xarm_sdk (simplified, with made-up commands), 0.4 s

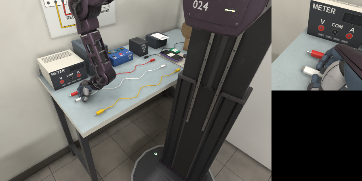R 226 -459 780, 47 -11 -88, -22 -97 0, 5, tips 15 27 88, 15 52 89, 5 36 60, -8 33 53, -18 33 48. Base. Camera 528 128 1322, -60 -50 -62, -65 76 2
arm.set_servo_cartesian([225.8, -459.2, 779.6, -180.0, -28.9, -12.9])
arm.set_gripper_position(50)
arm.move_thumb(14.5, 26.9, 88.1)
arm.move_index(15.2, 52.2, 89.1)
arm.move_middle(4.9, 36.3, 59.9)
arm.move_ring(-8.3, 33.5, 53.0)
arm.move_little(-17.5, 32.6, 48.3)
base.move(0.0, 0.0, 0.0)

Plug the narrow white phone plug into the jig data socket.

arm.set_servo_cartesian([226.0, -458.8, 775.3, -180.1, -29.0, -12.9])
arm.set_gripper_position(61)
arm.move_thumb(14.5, 26.8, 89.0)
arm.move_index(15.2, 49.7, 90.1)
arm.move_middle(4.9, 36.3, 61.9)
arm.move_ring(-8.2, 34.5, 53.9)
arm.move_little(-17.5, 32.6, 49.3)
base.move(0.0, 0.1, 0.0)
